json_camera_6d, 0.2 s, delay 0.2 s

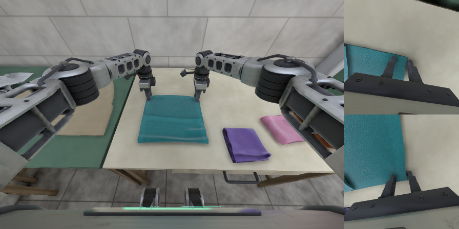R 137 -96 640, 1 65 76, 4 -76 65, 32. L -129 -105 646, 0 64 76, 3 -76 64, 32. Base. Head 0 52. Camera 1238, 0 -62 -79
{"right": {"position": [0.137, -0.096, 0.640], "rotation": [-0.999, -0.023, 0.027, 0.035, -0.756, 0.653], "gripper": 0.032}, "left": {"position": [-0.129, -0.105, 0.646], "rotation": [-1.000, -0.021, 0.019, 0.029, -0.764, 0.644], "gripper": 0.032}, "base": [0.000, 0.000, 0.000], "head": [0.001, 0.907]}

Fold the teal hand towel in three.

{"right": {"position": [0.137, -0.090, 0.641], "rotation": [-0.999, -0.025, 0.024, 0.034, -0.757, 0.653], "gripper": 0.025}, "left": {"position": [-0.128, -0.099, 0.647], "rotation": [-1.000, -0.022, 0.019, 0.029, -0.764, 0.645], "gripper": 0.024}, "base": [0.000, 0.000, 0.000], "head": [0.001, 0.907]}
